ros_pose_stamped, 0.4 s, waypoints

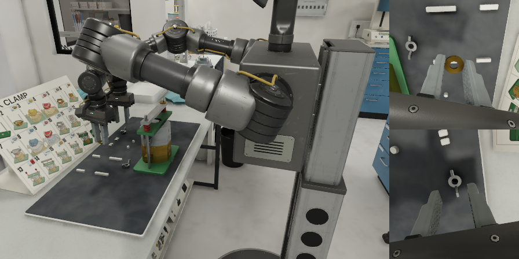R 661 -160 897, 0 0 -100, 100 6 0, 35. L 597 88 936, 1 0 -100, 98 -20 1, 25. Base. Camera 46 827 1386, 26 -87 -43, -96 -28 0
right_pose: {position: {x: 0.6613, y: -0.1599, z: 0.8965}, orientation: {x: -0.686, y: -0.728, z: 0.000, w: 0.002}}
right_gripper: {position: 0.0346}
left_pose: {position: {x: 0.5967, y: 0.0875, z: 0.9361}, orientation: {x: 0.776, y: 0.631, z: 0.002, w: 0.003}}
left_gripper: {position: 0.0245}
base: {forward: 0.0000, left: 0.0000, turn_left: 0.000}

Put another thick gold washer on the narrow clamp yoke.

right_pose: {position: {x: 0.6614, y: -0.1601, z: 0.8965}, orientation: {x: -0.686, y: -0.728, z: 0.000, w: 0.002}}
left_pose: {position: {x: 0.5105, y: 0.0831, z: 1.0673}, orientation: {x: 0.776, y: 0.631, z: -0.001, w: 0.000}}
left_gripper: {position: 0.0003}
